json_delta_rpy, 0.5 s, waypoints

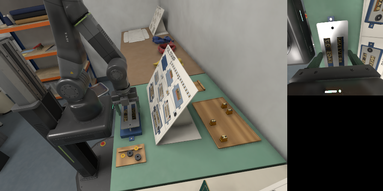R 282 -75 67, 0 0 -100, 100 0 0, 84. Base. Camera 370 -568 541, -1 78 -62, 98 -10 -14

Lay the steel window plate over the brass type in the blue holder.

{"arm": {"position": {"x": -5.0, "y": -2.0, "z": -7.8}, "rotation": {"roll": -0.1, "pitch": 0.1, "yaw": 0.0}, "grip": 0.67}}
